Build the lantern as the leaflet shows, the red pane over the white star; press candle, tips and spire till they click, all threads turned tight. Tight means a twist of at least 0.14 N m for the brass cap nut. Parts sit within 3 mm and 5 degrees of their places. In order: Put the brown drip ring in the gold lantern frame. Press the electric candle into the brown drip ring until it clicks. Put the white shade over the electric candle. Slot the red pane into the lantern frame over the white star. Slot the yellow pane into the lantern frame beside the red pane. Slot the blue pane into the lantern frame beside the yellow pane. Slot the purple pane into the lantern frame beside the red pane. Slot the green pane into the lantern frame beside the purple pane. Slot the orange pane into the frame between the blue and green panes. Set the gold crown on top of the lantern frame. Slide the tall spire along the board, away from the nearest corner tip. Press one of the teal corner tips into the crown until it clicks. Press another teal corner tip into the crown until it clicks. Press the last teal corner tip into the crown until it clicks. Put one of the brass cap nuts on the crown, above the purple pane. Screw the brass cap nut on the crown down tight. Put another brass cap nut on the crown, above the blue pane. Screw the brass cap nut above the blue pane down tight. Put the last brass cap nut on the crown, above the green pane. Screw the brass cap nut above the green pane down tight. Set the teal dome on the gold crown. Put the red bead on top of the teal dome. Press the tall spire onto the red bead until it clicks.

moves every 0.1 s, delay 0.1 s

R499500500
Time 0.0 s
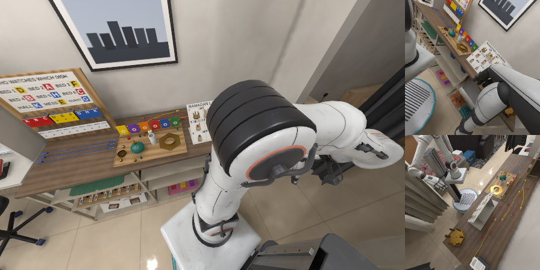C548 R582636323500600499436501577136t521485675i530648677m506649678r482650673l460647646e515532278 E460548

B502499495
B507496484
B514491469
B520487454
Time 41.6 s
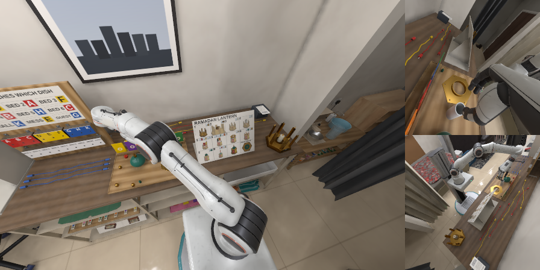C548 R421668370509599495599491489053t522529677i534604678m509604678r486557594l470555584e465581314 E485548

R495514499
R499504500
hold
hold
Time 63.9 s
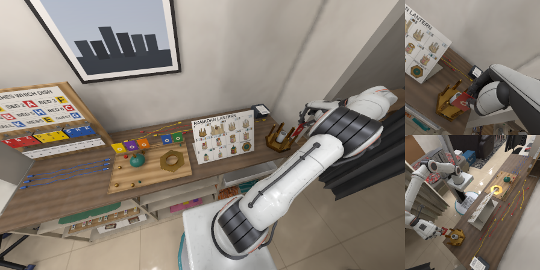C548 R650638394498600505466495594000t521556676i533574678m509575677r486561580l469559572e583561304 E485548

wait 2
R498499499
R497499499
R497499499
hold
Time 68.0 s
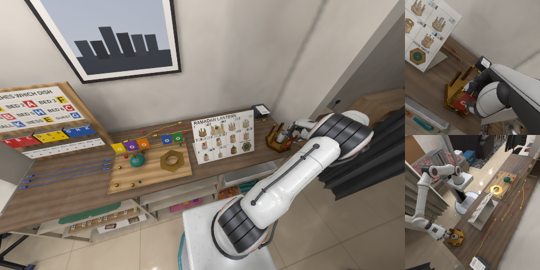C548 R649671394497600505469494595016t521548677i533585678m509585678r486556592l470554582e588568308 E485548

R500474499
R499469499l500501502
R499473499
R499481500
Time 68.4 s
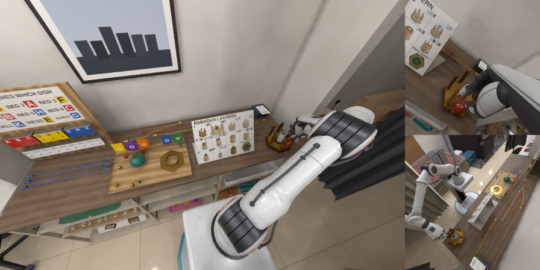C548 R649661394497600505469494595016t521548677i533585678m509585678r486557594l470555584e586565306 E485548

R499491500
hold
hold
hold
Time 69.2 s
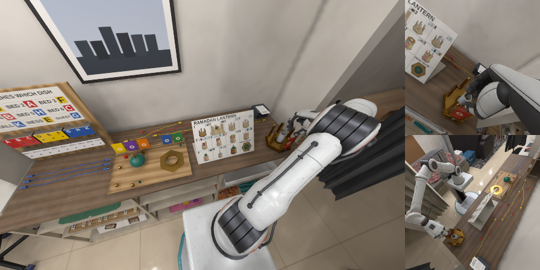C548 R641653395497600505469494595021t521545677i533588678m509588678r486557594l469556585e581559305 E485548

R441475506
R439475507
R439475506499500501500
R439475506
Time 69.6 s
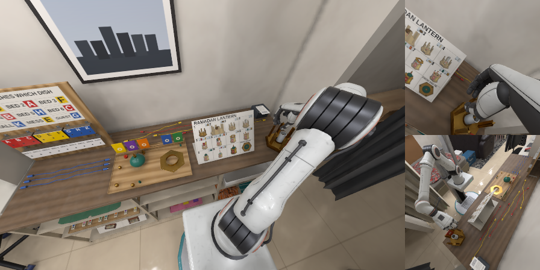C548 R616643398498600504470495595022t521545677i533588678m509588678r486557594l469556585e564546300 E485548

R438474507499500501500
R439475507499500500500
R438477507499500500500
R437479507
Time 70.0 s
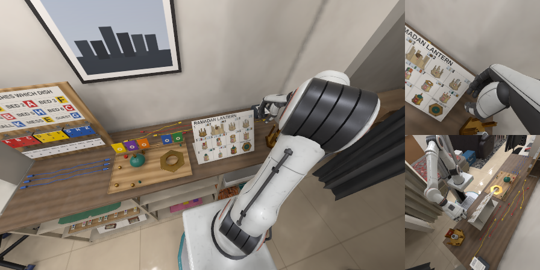C548 R589632402499600503471497596022t521545677i533588678m509588678r486557594l469556585e548538292 E485548

R438481507499500501500
R437482507
R436485508
R437487508500500500500
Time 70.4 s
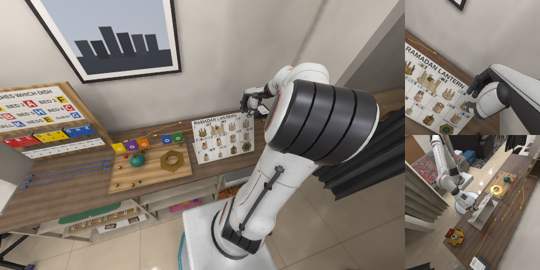C548 R562624405499600502471498596022t521545677i533588678m509588678r486557594l469556585e537534284 E485548

R437490508
R435492509499500501500
R436495509
R436497509500500501500
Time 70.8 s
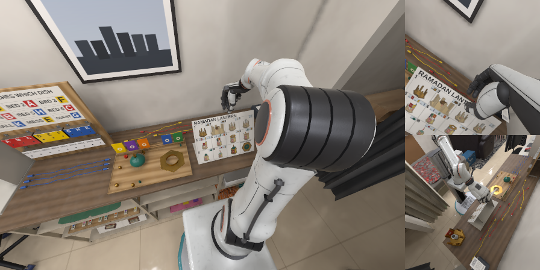C548 R534621410500600500472500596022t521545677i533588678m509588678r486557594l469556585e532533280 E485548

R436499509
R435502509500500501500
R435504510500501501500
R436506510
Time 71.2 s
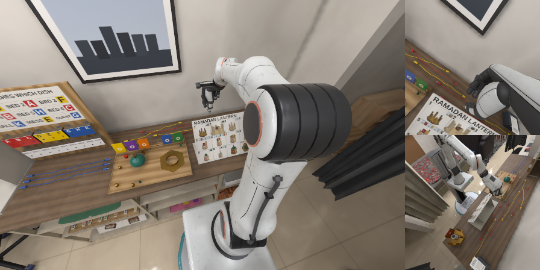C548 R505621414500600499472501596022t521545677i533588678m509588678r486557594l469556585e529533283 E485548

R436508509500500501500
R437509507
R438510505500500500500
R437511502
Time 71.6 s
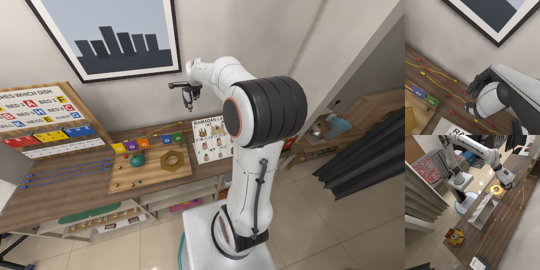C548 R477624418500600498473502596022t521545677i533588678m509588678r486557594l469556585e523536292 E485548

R437512499500500501500
R437513497500501501500
R437515494
R437515491500500501500
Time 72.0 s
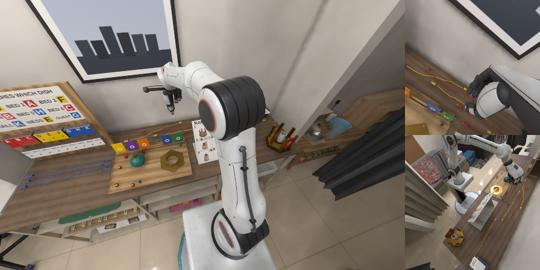C548 R449630418501600497474503597022t521545677i533588678m509588678r486557594l469556585e512540300 E485548

R440515489500500501500
R441517487
R442518483500500500500
R442518481
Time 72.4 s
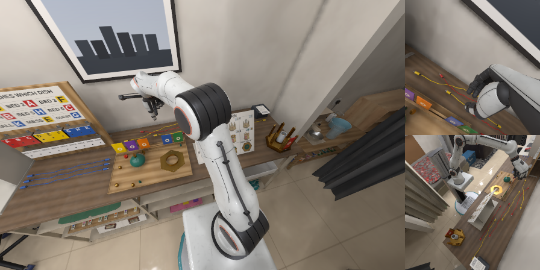C548 R422638413501600497474504597022t521545677i533588678m509588678r486557594l469556585e500547306 E485548

R442519478499500501500
R445519477
R446519476500501501500
R444520475
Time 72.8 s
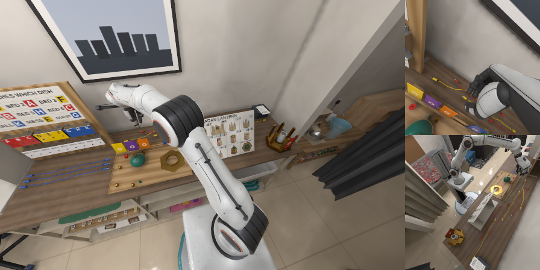C548 R396646404501600495475505597022t521545677i533588678m509588678r486557594l469556585e486556309 E485548

R445520476500500500500
R444520475
R445520475
R450520477500500501500
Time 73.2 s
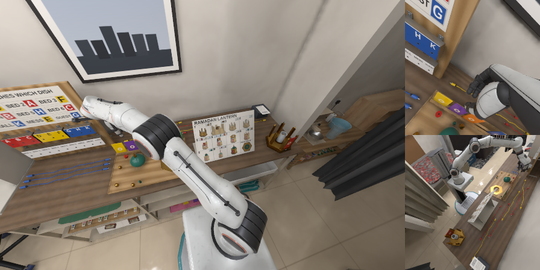C548 R371655393502600495476506597022t521545677i533588678m509588678r486557594l469556585e470570309 E485548

R466522484
R483522492
R496512498
hold
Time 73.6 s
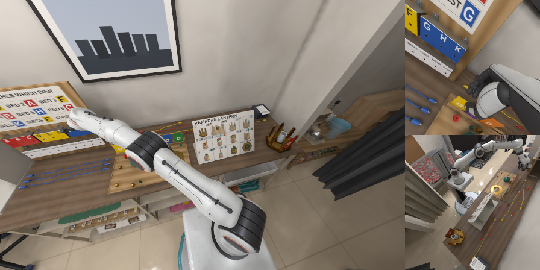C548 R358665388502600495476506597022t521545677i533588678m509588678r486557594l469556585e459586308 E485548

R502498500
hold
hold
hold
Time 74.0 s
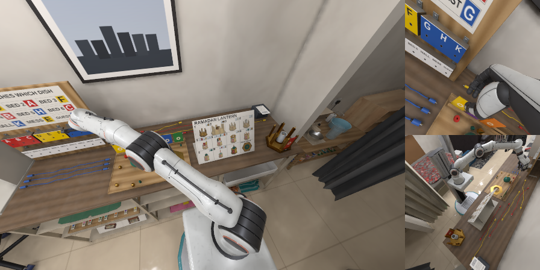C548 R358665388501600495476506597022t521545677i533588678m509588678r486557594l469556585e459586309 E485548

hold
R504498500
hold
hold
hold
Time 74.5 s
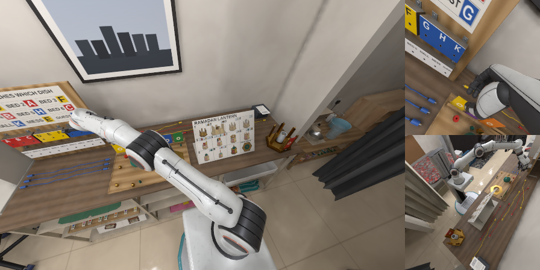C548 R359665388501600495476505597022t521545677i533588678m509588678r486557594l469556585e460585309 E485548

R502510499499500500500
R502521498t500505500i500496500m500497500
R502527498500500499500t500507500i500494500m500495500
R501521498i500494500m500495500
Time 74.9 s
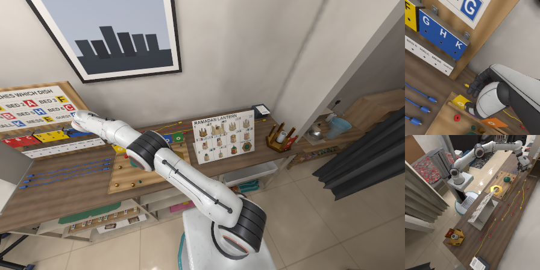C548 R359670388502600494476507597020t521546677i533587678m509587678r486557594l469556585e459587309 E485548

R502511499t500506500i500494500m500495500
Rt500505500i500494500m500495500
Rt500505500i500494500m500495500
Rt500505500i500494500m500495500
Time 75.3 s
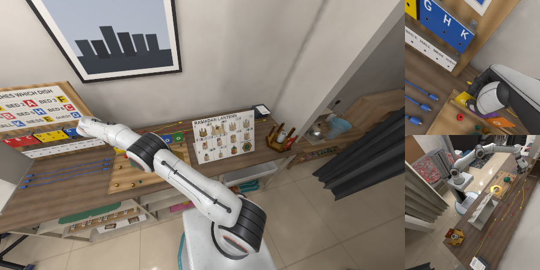C548 R359676388502600494476506597004t521554677i534579679m509580678r486557594l469556585e459588309 E485548

R501499499t500501499i500498499m500495500
Rt500507498i499496498m500498499l501500499
Rt502517494i498492497m499495497r500501497l501500497
Rt503526491i497488496m499492495r500500496l501501496
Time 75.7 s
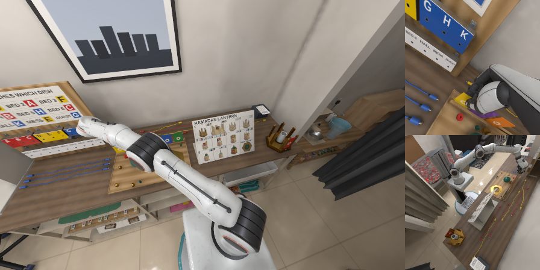C548 R359676388502600494476506597000t521555677i534576678m509576678r486557594l470556585e459589309 E485548

R501497499t503526490i497487495m499490495r500500496l501501496
R501490499t503526490i497486495m499489495r500500496l501501496
R501483500i497486494r500500496l501501497
R501479501r500501496l500501497
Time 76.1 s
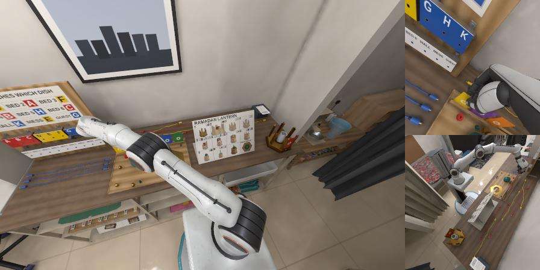C548 R359675388502600494476506597000t521557677i534576679m509576678r486557588l470557579e459588309 E485548

R501482500r500501496l500500497
R501488500m499489494r500501496l500501497
hold
Ri496487495r499501497l500501497
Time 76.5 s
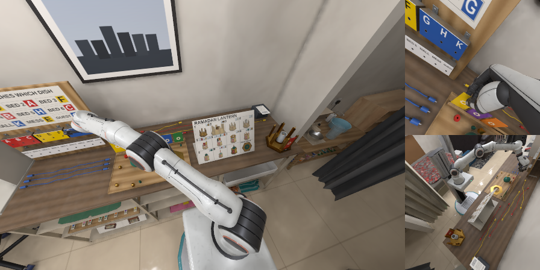C548 R359668388502600494476506597000t521557677i534575678m509576678r486558583l470558575e459587309 E485548

hold
R503496499r499502498l500501498
R511488498500503500500
R520477496500505500500
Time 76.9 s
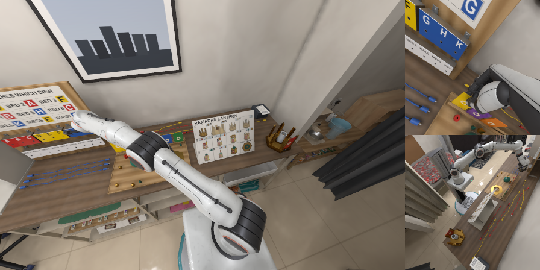C548 R359668388502600494476506597000t521557677i533575678m509576678r486559580l469559572e460586309 E485548

R531465495500508500500
R540457494500510499500
R545453494500511499500
R547455495500511499500
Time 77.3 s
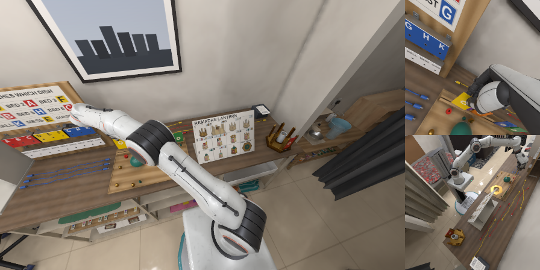C548 R371655386501600494487506599000t521557677i533575678m509576678r485560580l469560572e468570305 E485548

R550456497500511498500
R551458497500511497500
R553460498500512497500
R554463499500512498500
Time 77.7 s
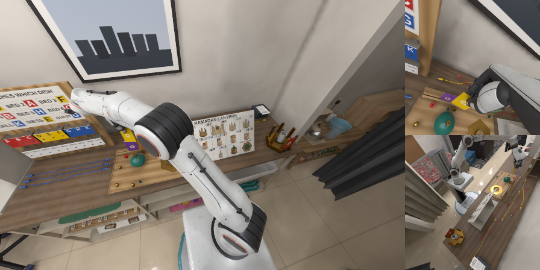C548 R392636385500600495504505600000t521557677i533575678m509576678r485560580l469560572e482553299 E485548

R556465500500511498500
R558466501500511497500
R558469502499512497500
R559472503499512498500
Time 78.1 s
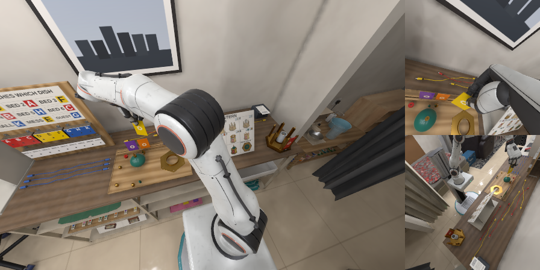C548 R415621385500600496521503598000t521557677i533575678m509576678r485560580l469560572e496542293 E485548

R560474504500511498500
R561476505500511497500
R562478507500512497500
R562481507500512498500
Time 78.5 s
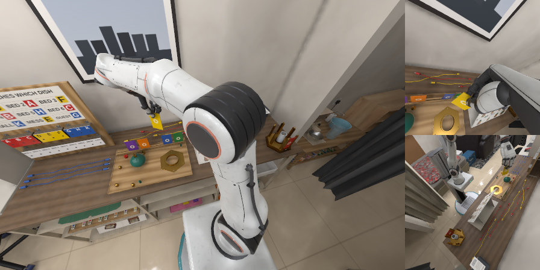C548 R441609387500600497537503593000t521557677i533575678m509576678r485560580l469560572e509536286 E485548

R564484508500512498500
R564486508500511498500
R565487509500511498500
R565488509500511498500
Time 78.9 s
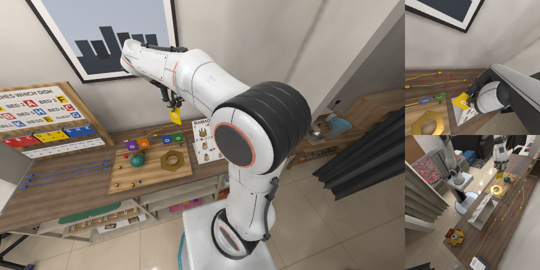C548 R467603390500600497553503585000t521557677i533575678m509576678r485560580l469560572e519534281 E485548

R564491509500511498500
R561493508501511498500
R539496504501507498500
R515498501
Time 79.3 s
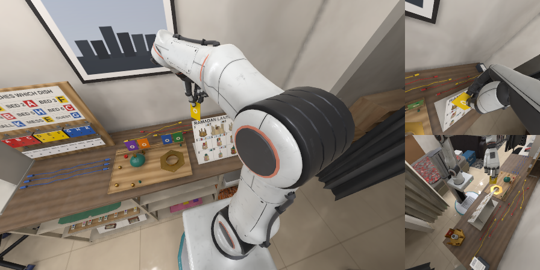C548 R494599393500600497566502575000t521557677i533575678m509576678r485560580l469560572e525532276 E485548

hold
hold
R500500500
hold
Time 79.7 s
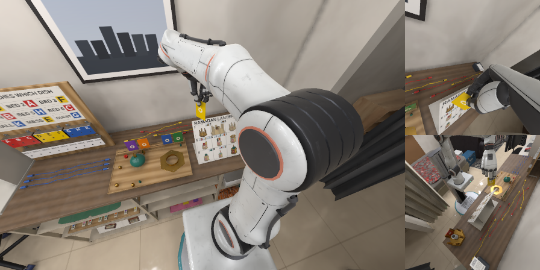C548 R498599394501600497567501574000t521557677i533575678m509576678r485560580l469560572e526532275 E485548

R500500500
R500500499
hold
hold
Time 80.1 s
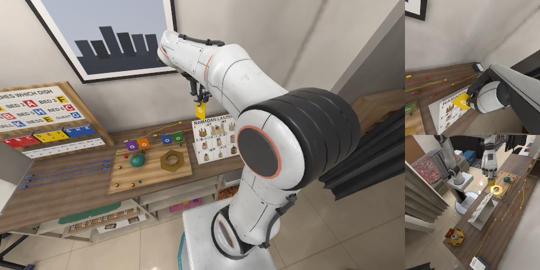C548 R498599394502600497567501574000t521557677i533575678m509576678r485560580l469560572e525532276 E485548

hold
R528499503500505500500
R555498506500510499500
R566499507500511500500
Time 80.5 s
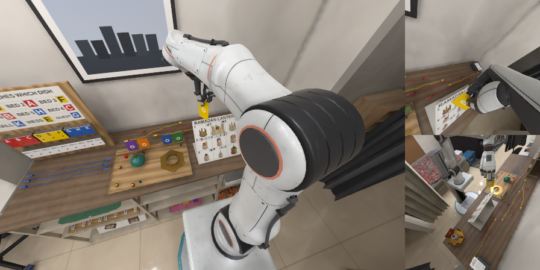C548 R506599395502600497571500570000t521557677i533575678m509576678r485560580l469560572e526532275 E485548

R565500507501511500500
R565502507501512499500
R564504506501512498500
R564506506501511498500
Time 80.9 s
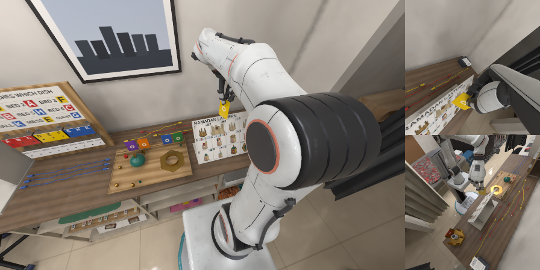C548 R533600398501600497582501557000t521557677i533575678m509576678r485560580l469560572e528532275 E485548

R564508505501511498500
R565510505501512497500
R565512504501512497500
R563514504501511498500
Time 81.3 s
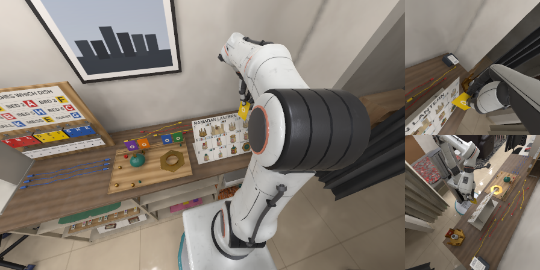C548 R561604400501600497590500543000t521557677i533575678m509576678r485560580l469560572e529533279 E485548

R564516504501511498500
R564517504501512498500
R562518503502512497500
R562519503502511497500
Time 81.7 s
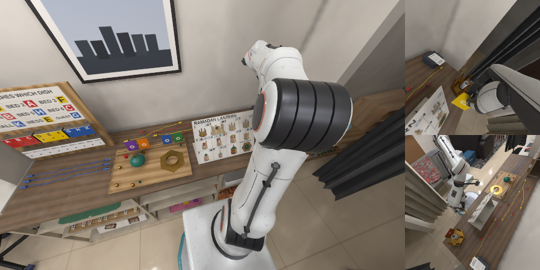C548 R588611402501600498596499527000t521557677i533575678m509576678r485560580l469560572e533534288 E485548

R561518503501511498500
R563518503501511498500
R563519503501511498500
R562519503501511498500
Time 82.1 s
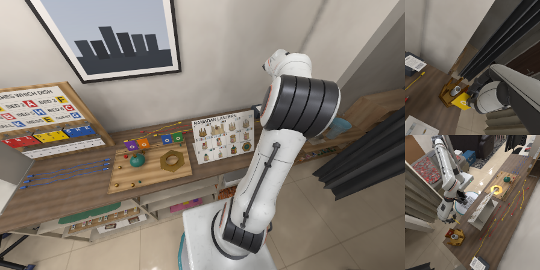C548 R614619403502600498599498511000t521557677i533575678m509576678r485560580l469560572e541539299 E485548

R563519504501512497500
R561518503501511497500
R562518503501511498500
R558518503501511498500
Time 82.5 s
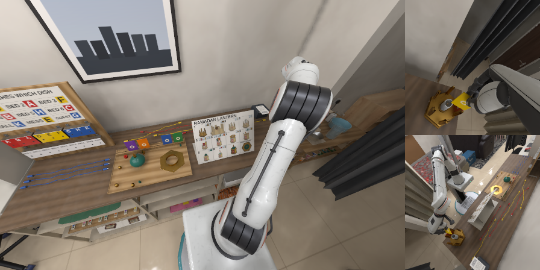C548 R641628405503600498600497494000t521557677i533575678m509576678r485560580l469560572e554548312 E485548

R552519502501510498500
R534520501501506498500
R517520500501503498500
R505511500
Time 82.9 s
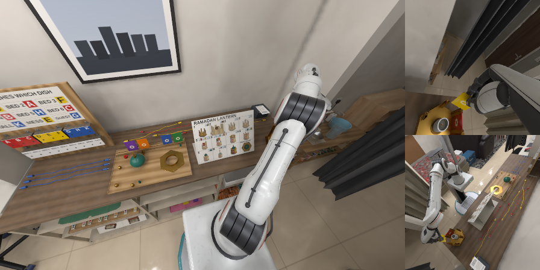C548 R660637406503600498598497483000t521557677i533575678m509576678r485560580l469560572e566562322 E485548

R501504499501500498500
R499498499
hold
hold
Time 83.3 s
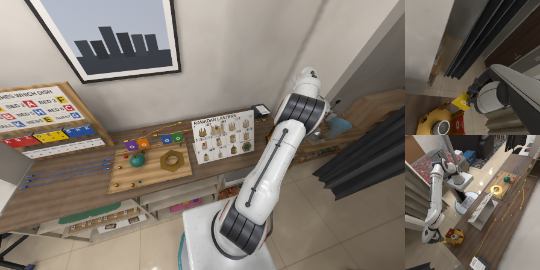C548 R661639406505600499598495482000t521557677i533575678m509576678r485560580l469560572e566562323 E485548

hold
hold
R498499498
hold
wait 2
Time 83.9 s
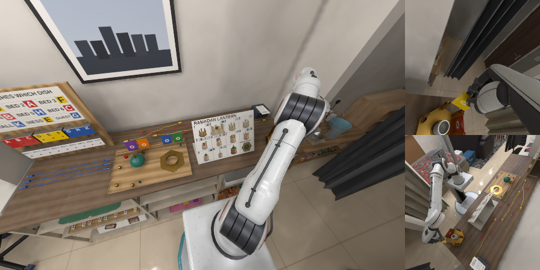C548 R660639406505600499598495482000t521557677i533575678m509576678r485560580l469560572e566562323 E485548

R500503500500502500500
R500508502501503501500
R499510502
R500507499
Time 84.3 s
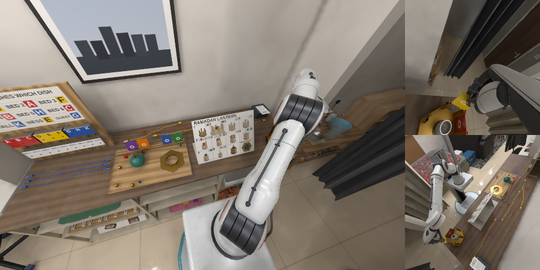C548 R661642407504600499598496480000t521557677i533575678m509576678r485560580l469560572e567564324 E485548

R499506498
R499506499
R499503499
hold
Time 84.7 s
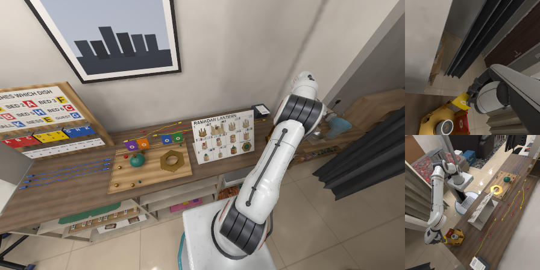C548 R661645407504600500598496480000t521557677i533575678m509576678r485560580l469560572e567564324 E485548

hold
hold
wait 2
R499509499
R499520499
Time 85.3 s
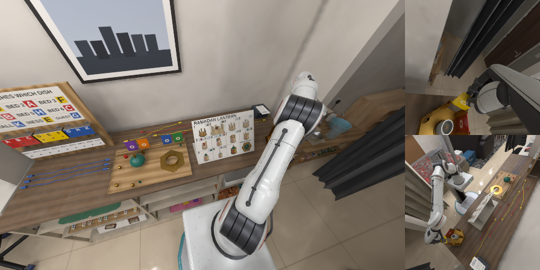C548 R661645407504600500598496480000t521557677i533575678m509576678r485560580l469560572e567564324 E485548

R500529499
R500529499
R499530498
R499530499
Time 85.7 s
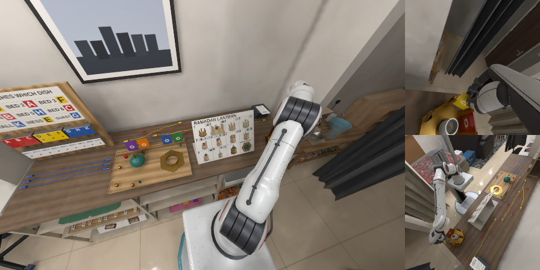C548 R661658407503600499598496480000t521557677i533575678m509576678r485560580l469560572e568567326 E485548

R500524499
R499520499
R500513499
R499509499t502519493i498489496m500492496r500501499
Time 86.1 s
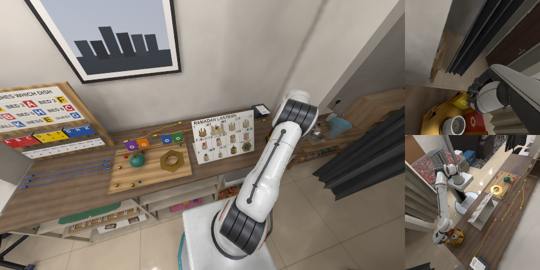C548 R661669407504600499598496480000t521557677i533575678m509576678r485560580l469560572e570570328 E485548

R499505498t501507498i499496499m500497499r500501500
Rt500499500i500501500m500501500r500499500
Rt500499500i499501500r500499500
Rt500499500i500502500m500502500
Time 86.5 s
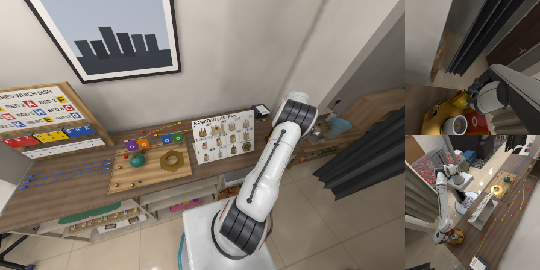C548 R661671407504600500598496480000t521555677i534577679m509577678r486560580l469560572e570571329 E485548

Rt500498500i500502500m500502500
Rt500495500i500507500m500506500r500500502l500499502
Rt500493500i500508500m500507500r500499506
Rm500505500r500499505l501497507
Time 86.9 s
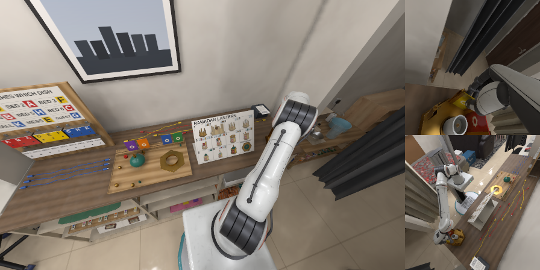C548 R661671407504600500598496480009t521552677i533582679m509582678r486559581l469559573e570571329 E485548

Ri500502499r500498509l501498504
Rl501498507
Rr500499506l501499506
hold
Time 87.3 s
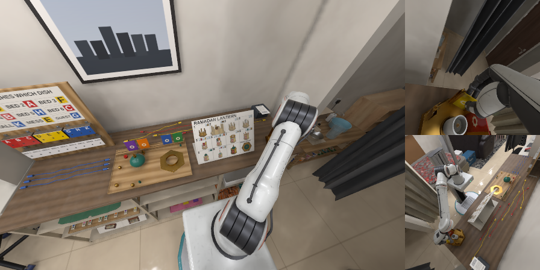C548 R661671407504600500598496480016t521548677i533585678m509585678r486557591l469556581e570571329 E485548

Rr500500502
R500497499l500500501
R500490499
R499482499
